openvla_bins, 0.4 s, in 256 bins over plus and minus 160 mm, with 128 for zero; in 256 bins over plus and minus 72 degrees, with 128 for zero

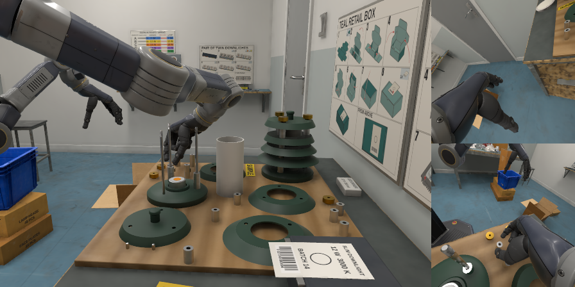R -120 40 878, -31 95 -2, -63 -19 75, 15, tips 15 26 124, 15 69 126, 7 43 74, -10 41 66, -22 39 60. L -383 -69 1098, 0 97 24, -79 15 -60, 96, tips 15 12 123, 21 -106 124, 4 -106 125, -13 -107 122, -28 -104 102. Base. Camera 321, 0 -97 -25

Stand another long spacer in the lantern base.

128 135 130 128 128 128 40 128 128 128 128 128 128 128 128 128 128 128 128 128 128 128 128 128 128 128 128 128 255 128 128 128 128 128 128 128 128 128 128 128 128 128 128 128 128 128 128
